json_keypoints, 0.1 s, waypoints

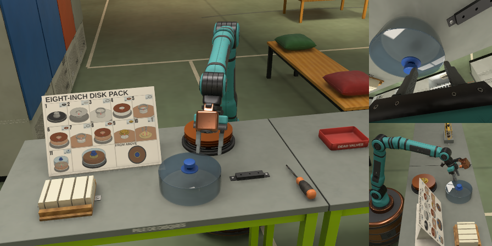R 864 0 134, 45 -1 -89, 0 100 -1, 62. Base. Camera 1937 138 814, -87 -18 -47, -18 98 -3
{"arm": {"points": [809.1, 1.5, 240.6, 863.4, -40.8, 134.1, 863.7, 41.1, 133.2]}, "base": [0.0, 0.0, 0.000]}

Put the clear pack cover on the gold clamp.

{"arm": {"points": [798.0, -55.6, 227.1, 863.2, -101.4, 128.5, 869.2, -19.7, 128.5]}, "base": [-0.1, -0.1, 0.000]}
